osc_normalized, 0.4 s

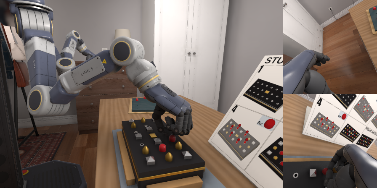R 364 -677 63, 0 0 -100, 62 -78 0, 0, tips 17 38 106, 19 52 108, 6 44 74, -10 40 66, -21 39 59. L 401 175 194, 0 -1 -100, -100 0 0, 96, tips 15 12 123, 21 -106 124, 4 -106 125, -13 -107 122, -28 -104 102. Base. Camera 108 -942 248, 51 83 -21, 85 -52 0

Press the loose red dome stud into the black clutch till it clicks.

[-0.002, 0.003, -0.133, 0.000, 0.000, 0.000, 0.99, 0.000, 0.021, 0.001, 0.000, 0.000, 0.000, 0.000, 0.000, 0.000, 0.000, 0.000, 0.000, 0.000, 0.000, 0.000, -0.003, 0.006, 0.001, 0.000, 0.000, 0.000, -1.00, 0.000, 0.000, 0.000, 0.000, 0.000, 0.000, 0.000, 0.000, 0.000, 0.000, 0.000, 0.000, 0.000, 0.000, 0.000, 0.000, 0.000, 0.000]
